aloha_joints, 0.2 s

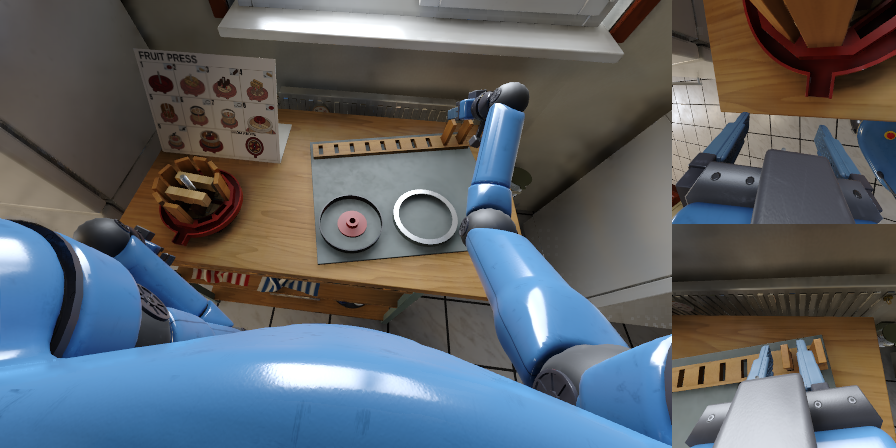R joints 10 46 65 16 -70 -22, 820 -285 137, 68 15 -72, 22 -98 0, 36. L joints 55 -3 137 0 -110 -70, 287 511 68, 23 33 -92, -21 -90 -38, 94. Torso joints 558. Base. Camera 95 8 686, 47 6 -88, 12 -99 0
[0.959, -0.055, 2.395, -0.002, -1.925, -1.222, 1.00, 0.172, 0.805, 1.134, 0.284, -1.220, -0.388, 0.38, 0.558, 0.000, 0.000, 0.000]

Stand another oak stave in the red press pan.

[0.959, -0.055, 2.395, -0.002, -1.925, -1.222, 1.00, 0.170, 0.797, 1.119, 0.285, -1.198, -0.393, 0.38, 0.558, 0.000, 0.000, 0.000]
